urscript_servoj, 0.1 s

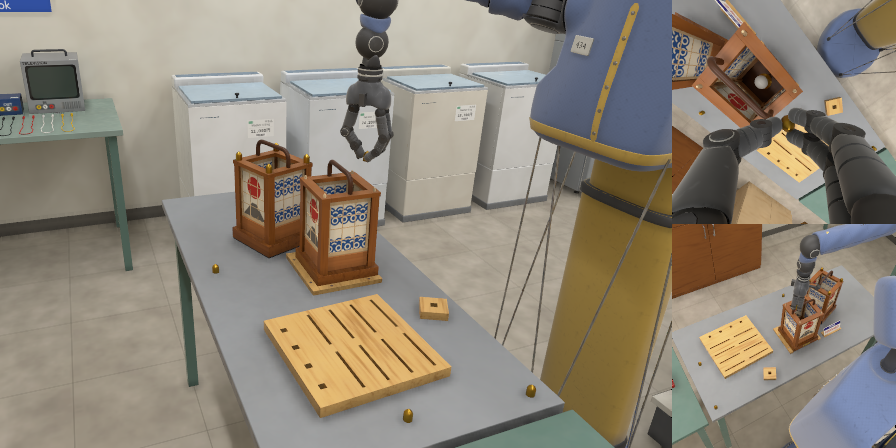R joints 109 48 -114 124 -74 5 35, 630 -248 1172, 1 1 -100, -64 77 0, 5, tips 0 -13 176, 15 15 178, -15 14 177. Torso joints 916. Base. Camera 1362 958 1620, -43 -80 -42, -89 46 4
servoj([1.9040, 0.8329, -1.9870, 2.1629, -1.2988, 0.0836, 0.6036])
rq_move(246)
set_thumb([0.000, -0.013, 0.176])
set_index([0.015, 0.015, 0.178])
set_middle([-0.015, 0.014, 0.177])
set_torso([0.916])
set_base([0.000, 0.000, 0.0000])

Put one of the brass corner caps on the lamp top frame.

servoj([1.9120, 0.8943, -1.9974, 2.0700, -1.3296, 0.1039, 0.6257])
rq_move(255)
set_thumb([0.000, -0.006, 0.173])
set_index([0.015, 0.008, 0.176])
set_middle([-0.015, 0.009, 0.175])
set_torso([0.917])
set_base([0.000, 0.000, -0.0001])
